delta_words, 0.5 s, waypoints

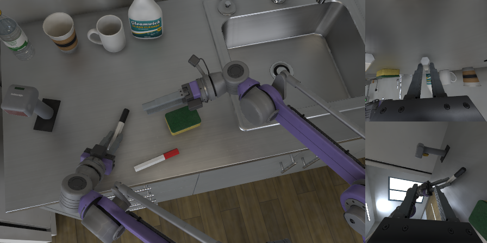R -71 799 340, -94 16 -30, 10 97 20, 45. L -179 925 304, 23 59 78, -96 0 28, 17. Camera 945, 2 93 36, 100 -2 0

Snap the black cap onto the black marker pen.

R right 2 up 1 away 1 tipaway 0 L down 3 open 27
